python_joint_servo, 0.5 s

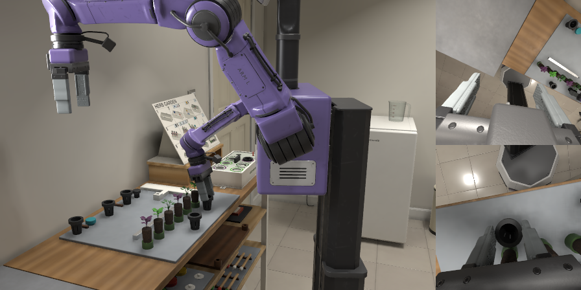R joints 76 84 76 128 -68 -91 88, 302 -306 67, -24 8 -97, 31 95 0, 44. L joints 154 12 22 69 16 -110 51, 544 219 484, 0 0 -100, 0 -100 0, 94. Torso joints 821. Base. Camera 153 1105 613, 7 -97 -24, -100 -7 -1
right.servo_j([1.333, 1.474, 1.320, 2.239, -1.194, -1.581, 1.540])
right.gripper.move(0.044)
left.servo_j([2.692, 0.217, 0.386, 1.200, 0.271, -1.925, 0.891])
left.gripper.move(0.094)
torso.move(0.821)
base.move(0.000, 0.000, 0.000)

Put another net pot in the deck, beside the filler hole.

right.servo_j([1.441, 1.548, 1.384, 2.319, -1.013, -1.761, 1.617])
right.gripper.move(0.039)
